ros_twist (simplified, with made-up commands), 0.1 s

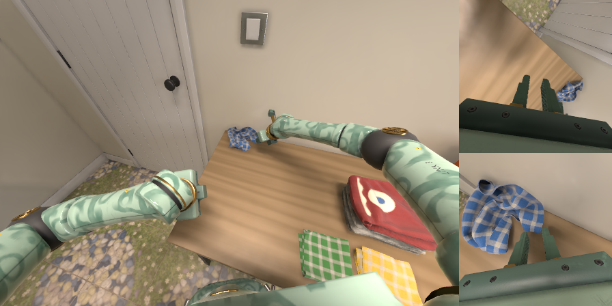R 693 -245 822, 56 14 -82, 24 -97 0, 25. L 389 54 918, 47 -13 -87, 88 2 48, 22. Base. Head -8 48. Camera 154 -11 1347, 66 -9 -74, -14 -99 0

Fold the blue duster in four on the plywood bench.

right_twist: {linear: {x: 0.051, y: 0.007, z: -0.027}, angular: {x: 0.00, y: -0.06, z: 0.01}}
right_gripper: {position: 0.025}
left_twist: {linear: {x: 0.000, y: 0.000, z: 0.000}, angular: {x: 0.00, y: 0.00, z: 0.00}}
left_gripper: {position: 0.022}
cmd_vel: {linear: {x: 0.000, y: 0.000}, angular: {z: 0.00}}
head: {pan: 0.00, tilt: 0.00}
